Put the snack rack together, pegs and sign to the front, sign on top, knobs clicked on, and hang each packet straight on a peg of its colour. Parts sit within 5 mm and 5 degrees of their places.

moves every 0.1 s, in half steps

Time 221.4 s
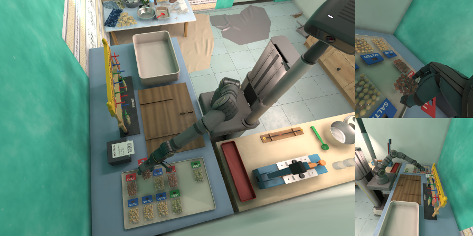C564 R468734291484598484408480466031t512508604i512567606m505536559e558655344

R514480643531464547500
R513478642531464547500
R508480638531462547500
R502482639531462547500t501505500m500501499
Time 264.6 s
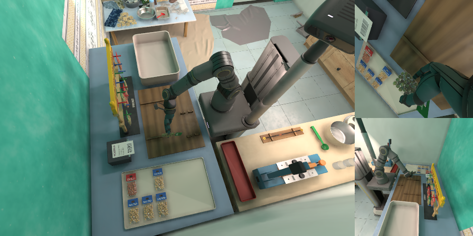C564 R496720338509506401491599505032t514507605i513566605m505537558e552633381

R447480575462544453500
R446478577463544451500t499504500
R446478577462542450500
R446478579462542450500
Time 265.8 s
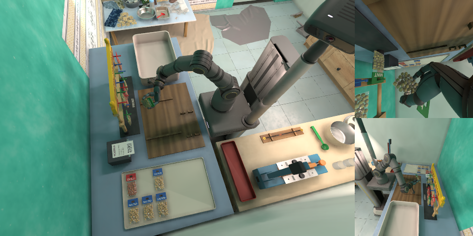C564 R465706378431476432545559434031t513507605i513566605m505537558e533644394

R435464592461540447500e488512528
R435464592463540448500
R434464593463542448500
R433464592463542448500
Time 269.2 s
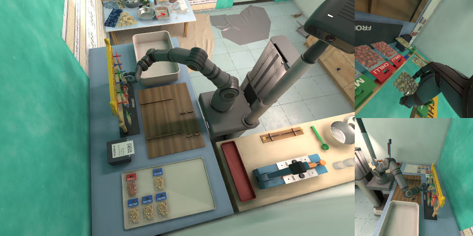C564 R434696407404516476524501403034t512506605i513568605m505537558e529650404

Rt500496500i500505500
Rt500499500i500505500m500500502
Ri500504500m500500503
Rm500500503
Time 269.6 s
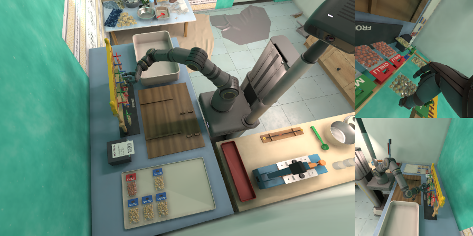C564 R434696407404516476524501403039t512503605i513573605m505537560e529650404

Rm500500502
hold
Rm500500501
hold
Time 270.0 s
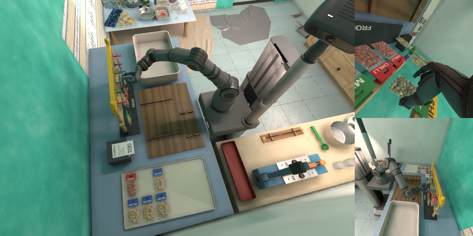C564 R434696407404516476524501403039t512504604i513574605m505537562e529650404

hold
hold
R512498503e503496492
R527496504502500501500
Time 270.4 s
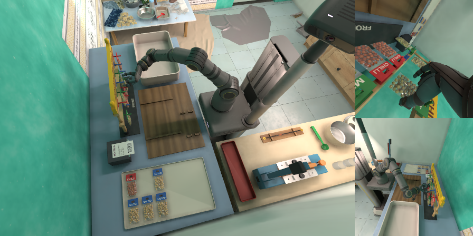C564 R434696407404516476524501403039t512504604i513574605m505537562e529650403

R545496494505496506500
R555502477512490518500t500501500i500499500
R554514445522480535500
R547528413534470550500
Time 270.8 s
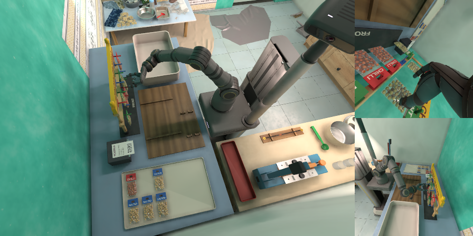C564 R442696405404510473527508404038t512504604i513574605m505537562e533646401

R542534388542462560500
R536538379544460564500
R535538377544458566500e493506457
R535538377545458569500
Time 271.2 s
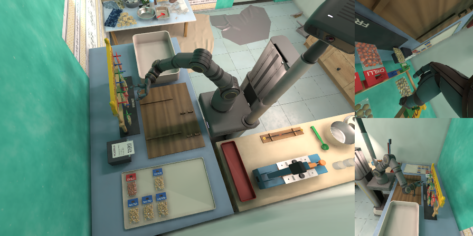C564 R449701386413487453538541417038t512504604i513574605m505537562e533645396

R535538377545458569500
R534538375545458569500
R534538375546460568500
R532536374546460568500
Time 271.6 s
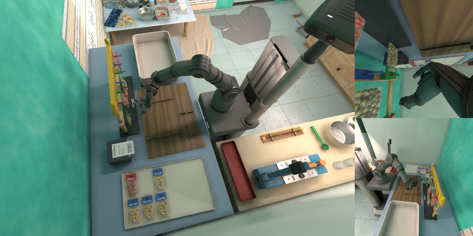C564 R455707365435471430532573440038t512504604i513574605m505537562e532646389

R534534375546460568500e508500445
R533532377546458568500
R531532376546458568500
R532530374546458568500
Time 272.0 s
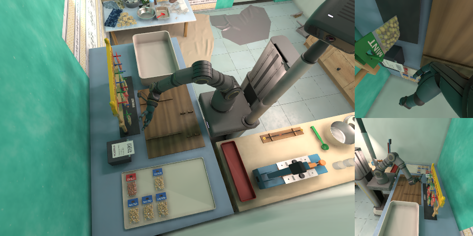C564 R462712344464472411511593466038t512504604i513574605m505537562e534646380

R532530374546460568500
R532528374544460566500
R533528373543460568500e531500444
R533528373543460568500e533502440
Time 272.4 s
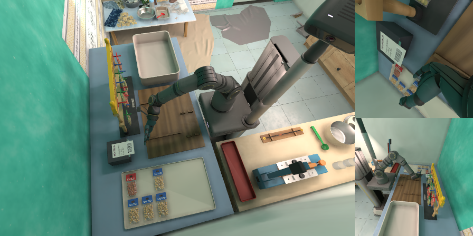C564 R468718323494488401479597489038t512504604i513574605m505537562e538646372

R534528371546460568500
R534526371546460568500
R534524371546460568500
R536524369544460566500
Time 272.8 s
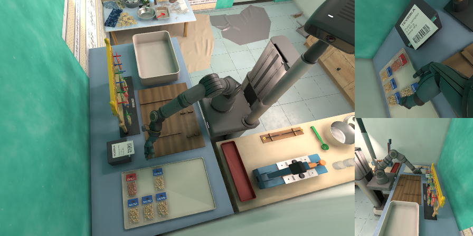C564 R474723302516515402445583504038t512504604i513574605m505537562e543647363

R537526368544460566500
R537526368543460568500e542528434
R538526369545460569500e546536429
R538526369545460569500e552548424
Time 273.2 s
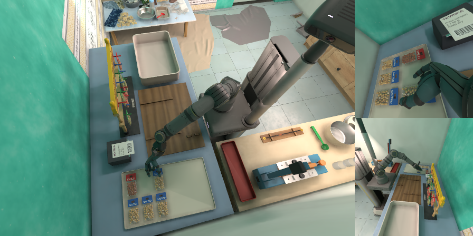C564 R481729282526546415417556505038t512504604i513574605m505537562e549651352

R539526367546460568500
R539526367544462566500
R540524370543462565500
R540522377538464562500
